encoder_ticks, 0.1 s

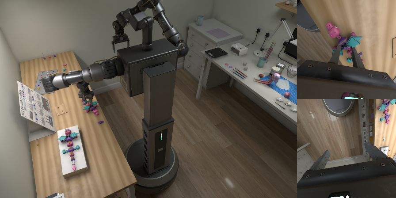R joints 141 -11 -129 98 -33 43 -156, 456 34 417, 0 0 -100, 0 100 0, 110. L joints 59 70 -92 125 -64 -27 103, 331 401 87, 7 -4 -100, 57 82 1, 34. Torso joints 827. Base. Camera -1025 538 1299, 66 -33 -68, -45 -89 0
3650,1926,582,3168,1671,2534,271,110,2721,2850,1005,3471,1315,1738,3221,34,827,0,0,2048

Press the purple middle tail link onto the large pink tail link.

3650,1925,582,3168,1671,2533,271,110,2689,2869,984,3551,1306,1700,3037,34,827,0,0,2048
